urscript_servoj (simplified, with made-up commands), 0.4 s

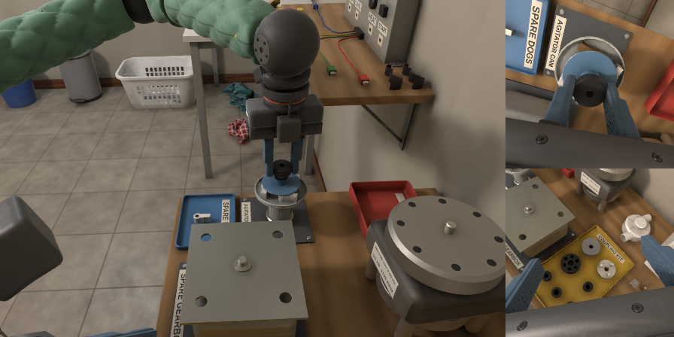R joints 53 30 -13 131 66 -106 173, 662 -169 254, 58 51 -64, 80 -49 34, 110. L joints 105 49 -96 107 -79 92 156, 747 221 122, 0 0 -100, 99 13 0, 32. Torso joints 465. Camera 701 -277 502, 0 79 -61, 100 -1 -2
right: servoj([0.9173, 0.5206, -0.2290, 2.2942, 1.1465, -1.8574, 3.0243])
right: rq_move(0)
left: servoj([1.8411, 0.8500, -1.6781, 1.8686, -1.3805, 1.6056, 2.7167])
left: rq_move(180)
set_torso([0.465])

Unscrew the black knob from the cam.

left: servoj([1.8405, 0.8510, -1.6778, 1.8708, -1.3800, 1.6054, 2.7136])
left: rq_move(145)
